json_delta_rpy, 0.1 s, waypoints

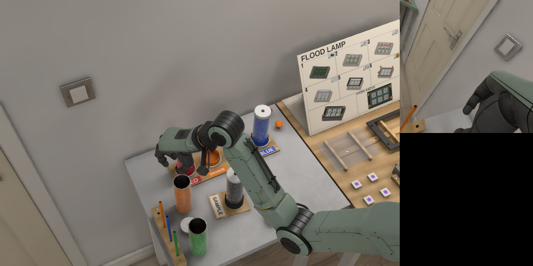R 518 440 254, 6 8 -99, 60 79 10, 16, tips 20 32 149, 20 81 150, 8 53 89, -13 48 80. Camera -217 495 1339, 60 -11 -79, -21 -98 -2

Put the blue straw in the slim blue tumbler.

{"arm": {"position": {"x": -75.2, "y": 24.9, "z": -10.7}, "rotation": {"roll": -0.2, "pitch": 0.5, "yaw": 0.2}, "thumb": {"thumb_x": -0.1, "thumb_y": 0.1, "thumb_z": 0.0}, "index": {"index_x": -0.1, "index_y": -0.2, "index_z": 0.0}, "middle": {"middle_x": 0.0, "middle_y": 0.1, "middle_z": 0.2}, "ring": {"ring_x": 0.0, "ring_y": 0.2, "ring_z": -1.2}}}
